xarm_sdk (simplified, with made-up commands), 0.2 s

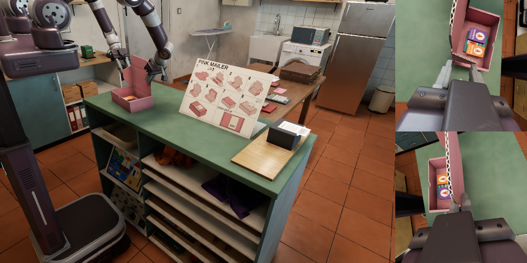R 491 -84 156, -2 65 -76, 100 2 -1, 7. L 477 124 155, 2 -56 -83, -100 -3 0, 42. Base. Camera -202 -1117 551, 63 60 -50, 71 -71 4
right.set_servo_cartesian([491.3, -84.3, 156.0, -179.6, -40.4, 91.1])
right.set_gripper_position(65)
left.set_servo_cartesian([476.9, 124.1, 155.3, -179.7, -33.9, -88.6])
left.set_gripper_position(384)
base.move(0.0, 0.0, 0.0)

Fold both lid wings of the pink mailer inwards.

right.set_servo_cartesian([490.5, -82.9, 155.6, -179.3, -40.1, 91.1])
right.set_gripper_position(0)
left.set_servo_cartesian([474.5, 113.7, 153.8, -179.5, -36.7, -88.7])
base.move(0.0, 0.2, 0.0)
